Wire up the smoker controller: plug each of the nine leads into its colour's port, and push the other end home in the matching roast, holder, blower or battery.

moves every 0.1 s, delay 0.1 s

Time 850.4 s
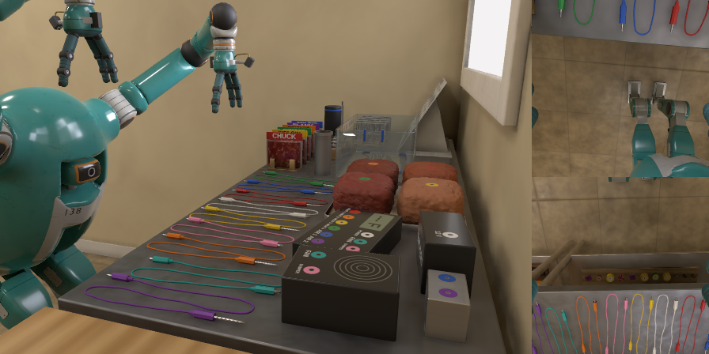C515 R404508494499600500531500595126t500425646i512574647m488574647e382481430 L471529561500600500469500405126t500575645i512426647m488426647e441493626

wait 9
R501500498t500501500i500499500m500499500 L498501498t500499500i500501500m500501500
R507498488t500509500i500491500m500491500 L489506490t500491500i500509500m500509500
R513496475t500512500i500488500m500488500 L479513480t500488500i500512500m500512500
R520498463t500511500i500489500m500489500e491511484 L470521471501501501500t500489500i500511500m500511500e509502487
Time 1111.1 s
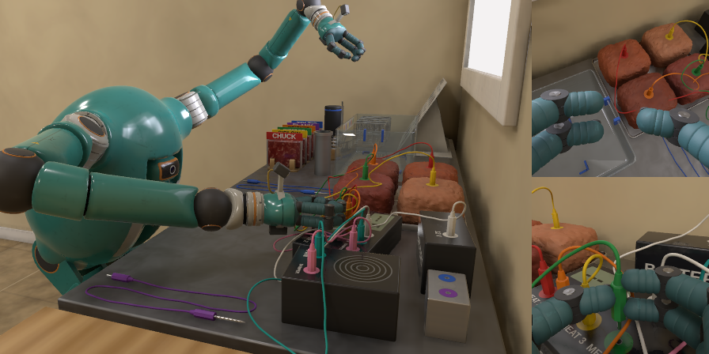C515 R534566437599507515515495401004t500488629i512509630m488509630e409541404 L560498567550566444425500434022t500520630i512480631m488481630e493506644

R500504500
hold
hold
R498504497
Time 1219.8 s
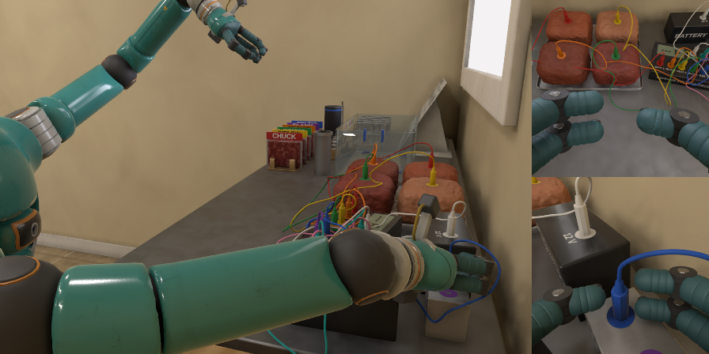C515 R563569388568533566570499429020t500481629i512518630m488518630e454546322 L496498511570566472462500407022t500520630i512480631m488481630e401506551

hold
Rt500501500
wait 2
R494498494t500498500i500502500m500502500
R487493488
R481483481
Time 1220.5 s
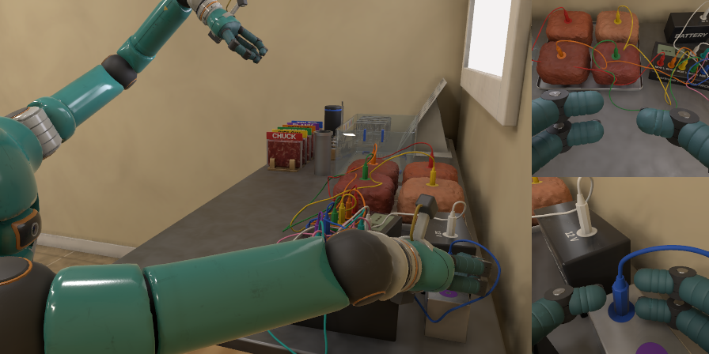C515 R562569387568533566570499429019t500481629i512517630m488518630e453545321 L496498511570566472462500407022t500520630i512480631m488481630e401506551

R478474479
R479471483502500501500
R482472489506501502500
R482473493513503505500
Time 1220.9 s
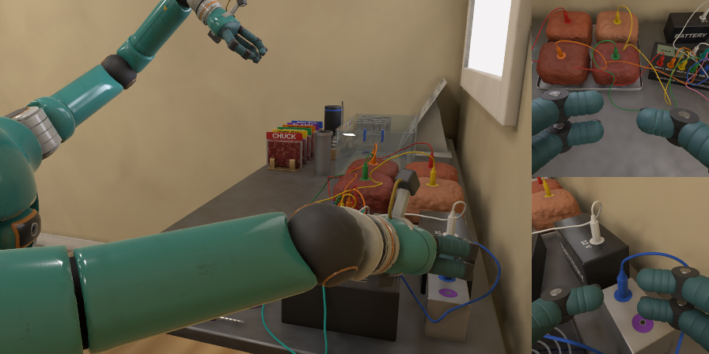C515 R553557379568532566569502428022t500480629i512519630m488519631e445538311 L496498511570566472462500407022t500520630i512480631m488481630e401506551

R480473495519505508500
R479476496523507510500
R479480497525507512500
R478484498525507513500
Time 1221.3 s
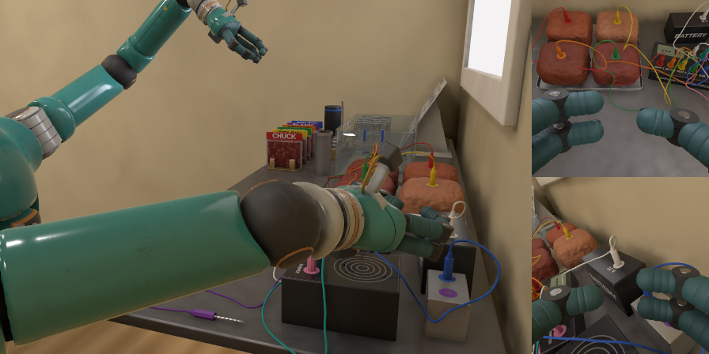C515 R545547376571522567562527426022t500480629i512519630m488519631e437533303 L496498511570566472462500407022t500520630i512480631m488481630e401506551

R478486499524507514500
R479490500524506514500
R479492500524506515500
R479495500523507516500
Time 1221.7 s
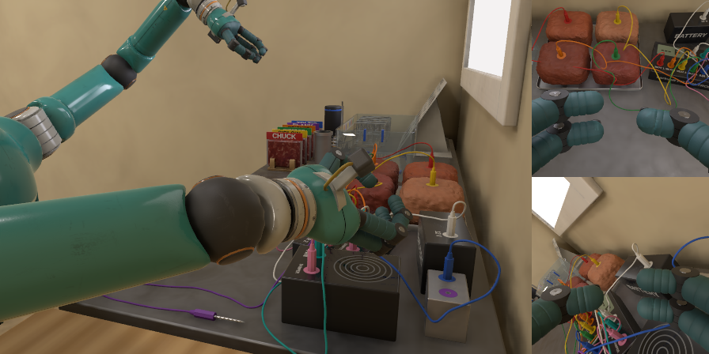C515 R535540376575512565541569440022t500480629i512519630m488519631e429529298 L496498511570566472462500407022t500520630i512480631m488481630e401506551

R479495501523508515500
R480498501522508516500
R481500501522507517500
R481501501522508516500
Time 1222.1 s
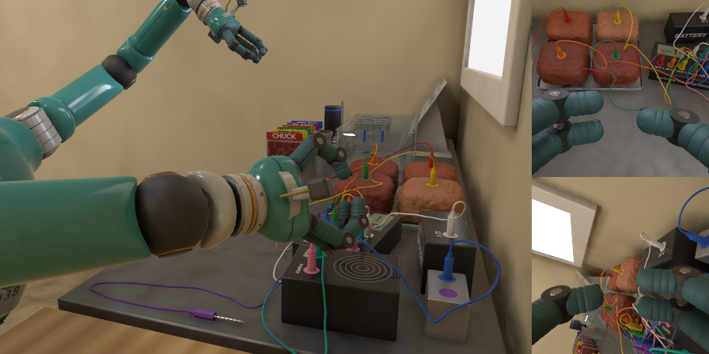C515 R527538376580509560518591462022t500480629i512519630m488519631e421522295 L496498511570566472462500407022t500520630i512480631m488481630e401506551

R481503501522508517500
R481503501522508517500
R482504502521509517500
R483505502521510517500
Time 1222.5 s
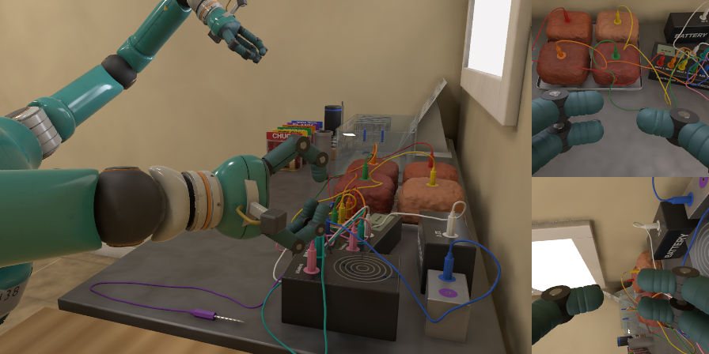C515 R517539376585512551486599498022t500480629i512519630m488519631e416520293 L496498511570566472462500407022t500520630i512480631m488481630e401506551

R483505502521510518500
R484506502520510518500
R484507502520511517500
R484507502520511518500
